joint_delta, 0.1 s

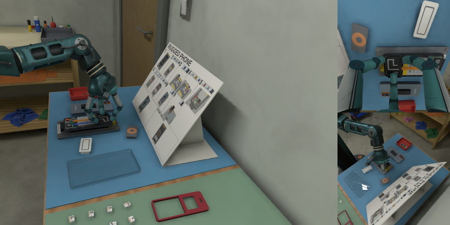R joints -4 18 77 -33 -72 -122, 528 -24 51, 0 0 -100, -65 76 0, 47, tips 0 -32 152, 28 16 152, -28 16 153. Torso joints 775. Base. Camera 192 -693 498, 61 62 -49, 75 -66 9

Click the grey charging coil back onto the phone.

R509504506509501478502t500498500i500501500m498501500 B500500500
